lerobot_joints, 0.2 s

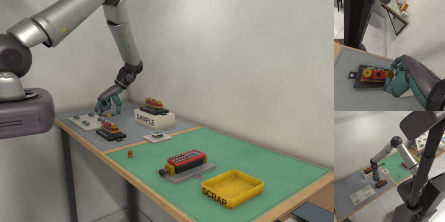R joints -14 57 26 87 5 66 -136, 377 275 73, 0 0 -100, -97 22 0, 11, tips 18 29 106, 18 64 108, 7 45 63, -10 43 56, -22 42 51. Torso joints 777. Base. Camera 114 -811 379, 42 87 -25, 90 -44 -1
{"j1.pos": -13.8, "j2.pos": 56.6, "j3.pos": 25.8, "j4.pos": 87.2, "j5.pos": 5.2, "j6.pos": 65.9, "j7.pos": -136.4, "grip.pos": 11, "thumb_x.pos": 17.5, "thumb_y.pos": 29.1, "thumb_z.pos": 106.2, "index_x.pos": 18.2, "index_y.pos": 63.9, "index_z.pos": 108.2, "middle_x.pos": 6.7, "middle_y.pos": 45.3, "middle_z.pos": 63.0, "ring_x.pos": -10.1, "ring_y.pos": 42.7, "ring_z.pos": 56.1, "little_x.pos": -22.2, "little_y.pos": 42.1, "little_z.pos": 51.2, "t1.pos": 776.6, "forward.pos": 0.0, "left.pos": 0.0, "turn_left.pos": 0.0}

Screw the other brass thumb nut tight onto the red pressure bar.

{"j1.pos": -16.4, "j2.pos": 58.2, "j3.pos": 26.4, "j4.pos": 85.9, "j5.pos": 5.6, "j6.pos": 64.9, "j7.pos": -134.8, "grip.pos": 0, "thumb_x.pos": 17.2, "thumb_y.pos": 33.9, "thumb_z.pos": 104.1, "index_x.pos": 18.9, "index_y.pos": 55.4, "index_z.pos": 104.5, "middle_x.pos": 6.7, "middle_y.pos": 45.3, "middle_z.pos": 62.9, "ring_x.pos": -10.2, "ring_y.pos": 42.6, "ring_z.pos": 56.1, "little_x.pos": -21.6, "little_y.pos": 41.3, "little_z.pos": 52.0, "t1.pos": 776.2, "forward.pos": 0.0, "left.pos": 0.0, "turn_left.pos": 0.0}
